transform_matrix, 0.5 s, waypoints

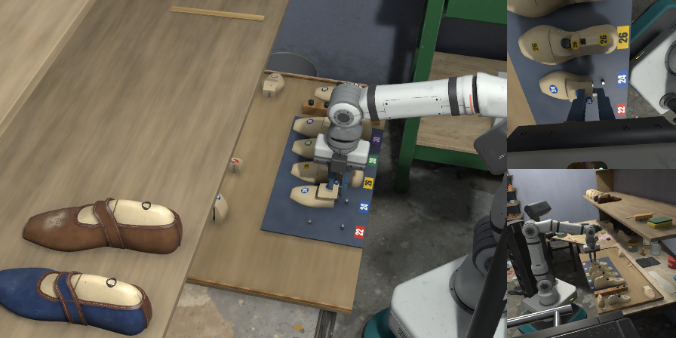R 302 280 79, 0 0 -100, -65 -76 0, 17. Base. Camera -676 995 1293, 64 -33 -70, -46 -89 0
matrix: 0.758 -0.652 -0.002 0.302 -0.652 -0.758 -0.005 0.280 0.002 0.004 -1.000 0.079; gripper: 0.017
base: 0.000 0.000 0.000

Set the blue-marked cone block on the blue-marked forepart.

matrix: 0.758 -0.652 0.000 0.306 -0.652 -0.758 -0.006 0.283 0.004 0.005 -1.000 0.071; gripper: 0.000
